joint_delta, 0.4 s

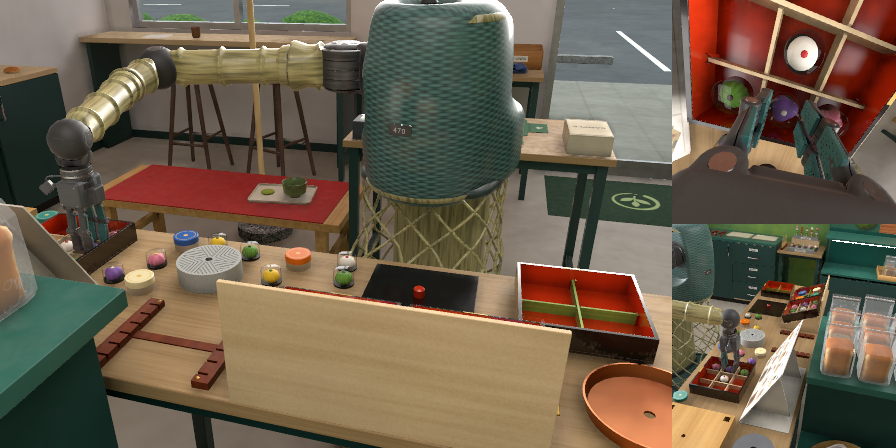R joints 90 70 82 96 -91 -83 103, 724 -518 892, -1 -1 -100, -97 -23 1, 40. Torso joints 647. Base. Camera 1460 552 1460, -78 -46 -42, -50 87 -1

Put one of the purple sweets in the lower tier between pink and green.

R499500495500499506500515 T501 B500500500
